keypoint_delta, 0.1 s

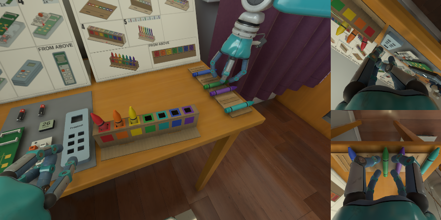R 190 273 405, -13 99 -6, -39 -10 -91, 37, tips 0 -25 123, 25 0 123, 0 25 123, -26 0 124. L -179 240 97, -9 56 83, 6 83 -55, 0, tips 0 -22 111, 18 0 130, 0 -25 130, -17 0 131. Base. Head -20 47. Camera 314, 0 73 68, 100 0 0

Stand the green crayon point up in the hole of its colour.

R500514499498500496502501507t500504500i495500500m500495500r505500500 L500500500t500498498i501500500m500503500r500500500
